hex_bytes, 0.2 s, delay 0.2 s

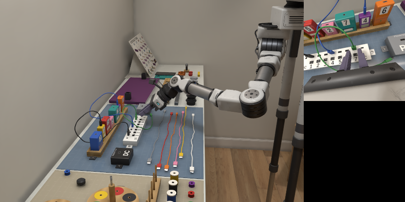R -54 558 1364, -74 66 11, 13 -2 99, 20. Base. Camera 1381, -1 34 94, 100 2 0

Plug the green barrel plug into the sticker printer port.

80085677A8176EF600D08800800800
